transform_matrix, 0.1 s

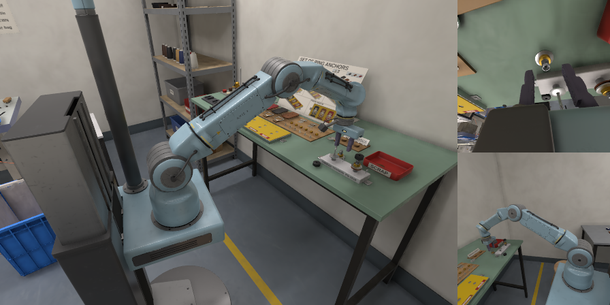R 717 37 902, -1 -1 -100, 20 -98 1, 41. Base. Camera 24 -607 1386, 29 81 -52, 93 -36 -3
matrix: 0.980 0.200 -0.008 0.717 0.200 -0.980 -0.008 0.037 -0.009 0.006 -1.000 0.902; gripper: 0.041
base: 0.000 0.000 0.000

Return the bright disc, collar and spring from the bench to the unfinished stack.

matrix: 0.980 0.201 -0.006 0.716 0.201 -0.980 -0.007 0.037 -0.008 0.006 -1.000 0.897
